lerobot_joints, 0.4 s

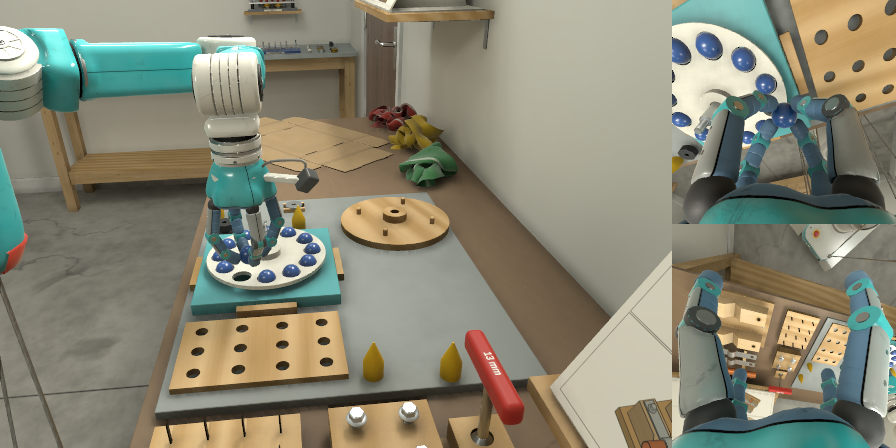R joints 116 50 -76 95 121 -97 -17, 404 -110 321, 0 0 -100, 0 100 0, 126, tips 0 -73 123, 72 0 123, 0 72 123, -72 0 123. L joints 57 71 -49 122 -92 95 23, 388 300 96, 1 0 -100, 79 -61 1, 22, tips 0 18 123, 17 0 123, 0 -18 123, -18 0 123. Torso joints 440. Base. Camera 732 -188 425, -37 82 -45, 92 40 -2
{"right_j1.pos": 116.1, "right_j2.pos": 49.8, "right_j3.pos": -76.4, "right_j4.pos": 95.3, "right_j5.pos": 120.9, "right_j6.pos": -97.1, "right_j7.pos": -17.5, "right_grip.pos": 100, "right_thumb_x.pos": 0.0, "right_thumb_y.pos": -72.6, "right_thumb_z.pos": 123.2, "right_index_x.pos": 72.4, "right_index_y.pos": 0.0, "right_index_z.pos": 123.3, "right_middle_x.pos": 0.0, "right_middle_y.pos": 72.4, "right_middle_z.pos": 123.3, "right_ring_x.pos": -72.4, "right_ring_y.pos": 0.0, "right_ring_z.pos": 123.3, "left_j1.pos": 57.1, "left_j2.pos": 71.3, "left_j3.pos": -48.6, "left_j4.pos": 121.7, "left_j5.pos": -92.5, "left_j6.pos": 95.1, "left_j7.pos": 23.1, "left_grip.pos": 17, "left_thumb_x.pos": 0.0, "left_thumb_y.pos": 17.8, "left_thumb_z.pos": 122.8, "left_index_x.pos": 17.4, "left_index_y.pos": 0.0, "left_index_z.pos": 123.0, "left_middle_x.pos": 0.0, "left_middle_y.pos": -17.5, "left_middle_z.pos": 122.8, "left_ring_x.pos": -17.9, "left_ring_y.pos": 0.0, "left_ring_z.pos": 122.9, "t1.pos": 440.3, "forward.pos": 0.0, "left.pos": 0.0, "turn_left.pos": 0.0}

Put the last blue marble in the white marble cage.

{"right_j1.pos": 116.2, "right_j2.pos": 49.8, "right_j3.pos": -76.4, "right_j4.pos": 95.4, "right_j5.pos": 120.9, "right_j6.pos": -97.1, "right_j7.pos": -17.4, "right_grip.pos": 100, "right_thumb_x.pos": 0.0, "right_thumb_y.pos": -72.5, "right_thumb_z.pos": 123.2, "right_index_x.pos": 72.3, "right_index_y.pos": 0.0, "right_index_z.pos": 123.3, "right_middle_x.pos": 0.0, "right_middle_y.pos": 72.3, "right_middle_z.pos": 123.3, "right_ring_x.pos": -72.3, "right_ring_y.pos": 0.0, "right_ring_z.pos": 123.3, "left_j1.pos": 50.2, "left_j2.pos": 74.5, "left_j3.pos": -49.9, "left_j4.pos": 126.5, "left_j5.pos": -96.8, "left_j6.pos": 90.1, "left_j7.pos": 16.5, "left_grip.pos": 6, "left_thumb_x.pos": 0.0, "left_thumb_y.pos": 15.4, "left_thumb_z.pos": 121.9, "left_index_x.pos": 13.1, "left_index_y.pos": 0.0, "left_index_z.pos": 121.9, "left_middle_x.pos": 0.0, "left_middle_y.pos": -14.2, "left_middle_z.pos": 121.7, "left_ring_x.pos": -12.7, "left_ring_y.pos": 0.0, "left_ring_z.pos": 121.3, "t1.pos": 440.3, "forward.pos": 0.0, "left.pos": 0.0, "turn_left.pos": 0.0}
